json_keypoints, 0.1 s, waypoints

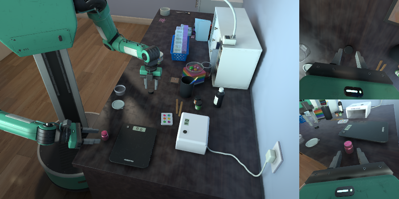R 443 112 28, 9 92 -39, 100 -10 0, 50. L 225 469 43, 1 1 -100, 53 85 1, 44. Camera 1143 90 857, -68 28 -68, 38 93 0
{"right": {"points": [431.7, 1.4, 74.5, 407.8, 115.0, 28.1, 477.3, 108.2, 28.2]}, "left": {"points": [224.0, 468.5, 162.8, 242.2, 496.3, 43.2, 208.1, 442.4, 42.5]}}

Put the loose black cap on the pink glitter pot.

{"right": {"points": [432.7, 11.5, 69.3, 410.7, 125.0, 23.0, 476.6, 118.5, 23.2]}, "left": {"points": [223.9, 468.0, 158.7, 243.4, 497.6, 39.2, 207.2, 440.6, 38.3]}}
